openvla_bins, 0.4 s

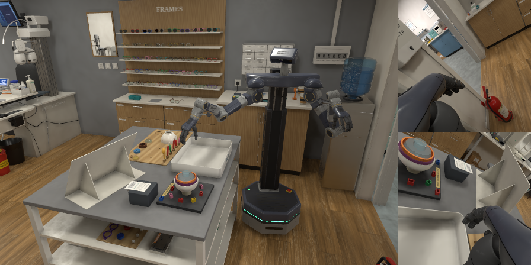R -58 48 1663, 2 92 38, -76 27 -59, 83, tips 15 -2 124, 23 96 125, 6 96 125, -10 40 66, -22 39 60. L 889 -23 1679, 3 99 16, -9 -16 98, 96, tips 15 12 123, 21 -106 124, 4 -106 125, -13 -107 122, -28 -104 102. Base. Camera 1688, -2 -93 -38

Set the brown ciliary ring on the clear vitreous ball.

128 128 128 128 128 128 221 128 128 128 128 128 128 128 128 128 128 128 128 128 128 128 128 128 128 128 128 128 255 128 128 128 128 128 128 128 128 128 128 128 128 128 128 128 36 137 137
